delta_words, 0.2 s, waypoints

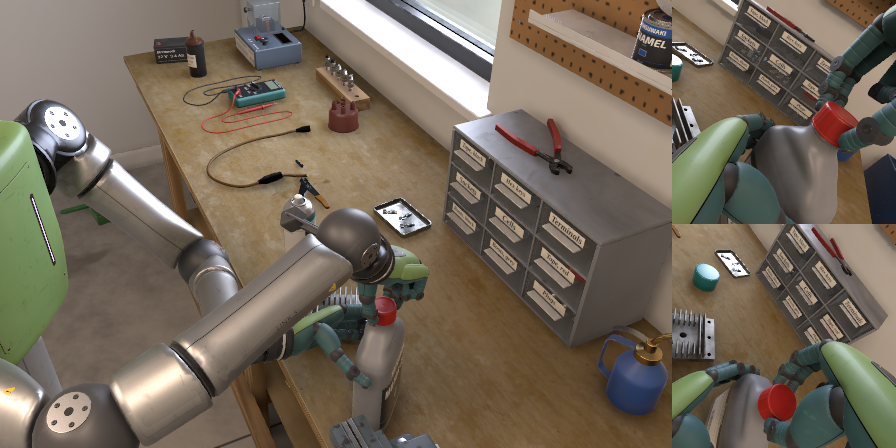R 63 663 680, 0 100 0, 61 0 79, 31, tips 15 22 124, 24 69 125, 6 69 125, -10 40 60, -21 40 54. L 57 752 677, 86 36 -35, -37 0 -93, 96, tips 15 12 122, 22 -113 118, 4 -111 123, -12 -110 121, -28 -106 101. Camera 887, 0 60 80, 100 1 0

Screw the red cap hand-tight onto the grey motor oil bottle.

R right 0 cw 23 close 15t502526492i498487497m499486495r500501497l500501498 L right 1 down 2 away 1 tipaway 0 close 2t495480502i500506502m500514502r500513503l500499499
